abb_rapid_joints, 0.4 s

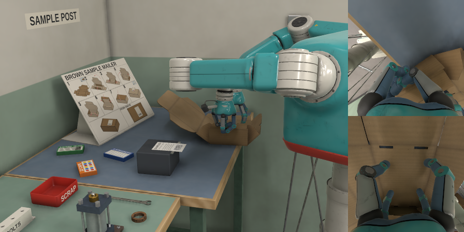R joints 94 32 -107 74 -72 61 66, 527 -132 42, 0 1 -100, -98 21 0, 82, tips 0 -50 123, 54 0 124, 0 45 124, -51 0 123. L joints 83 28 -82 91 -96 83 115, 433 58 62, 0 7 -100, 82 57 4, 0, tips 0 -25 78, -14 0 92, 0 1 107, -101 0 104. Torso joints 478. Base. Camera -409 1102 554, 69 -66 -30, -70 -71 -4
T_ROB_R: MoveAbsJ [93.9,32.2,-107.0,74.3,-72.3,60.5,66.1], vmax, fine, tool0;
T_ROB_R: g_MoveTo 81.5;
T_ROB_R: Set_thumb [0.0,-50.2,123.4];
T_ROB_R: Set_index [54.4,0.0,124.4];
T_ROB_R: Set_middle [0.0,44.7,124.5];
T_ROB_R: Set_ring [-51.5,0.0,123.4];
T_ROB_L: MoveAbsJ [82.5,27.9,-82.3,91.5,-95.9,83.2,114.8], vmax, fine, tool0;
T_ROB_L: g_MoveTo 0.0;
T_ROB_L: Set_thumb [0.0,-24.8,77.9];
T_ROB_L: Set_index [-13.8,0.0,91.9];
T_ROB_L: Set_middle [0.0,1.2,107.4];
T_ROB_L: Set_ring [-100.6,0.0,104.1];
Set_torso [478.2];
Set_base [0.0,0.0,0.0];

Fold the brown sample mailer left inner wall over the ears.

T_ROB_R: MoveAbsJ [102.1,42.7,-106.4,94.9,-74.3,53.4,78.3], vmax, fine, tool0;
T_ROB_R: g_MoveTo 105.7;
T_ROB_R: Set_thumb [0.0,-59.9,123.1];
T_ROB_R: Set_index [59.9,0.0,123.2];
T_ROB_R: Set_middle [0.0,59.2,123.4];
T_ROB_R: Set_ring [-59.7,0.0,123.5];
T_ROB_L: MoveAbsJ [82.4,27.7,-82.5,91.1,-95.8,83.4,114.8], vmax, fine, tool0;
T_ROB_L: Set_thumb [0.0,-23.4,85.3];
T_ROB_L: Set_index [-17.6,0.0,80.9];
T_ROB_L: Set_middle [0.0,12.4,95.1];
T_ROB_L: Set_ring [-100.4,0.0,104.1];
Set_torso [479.3];
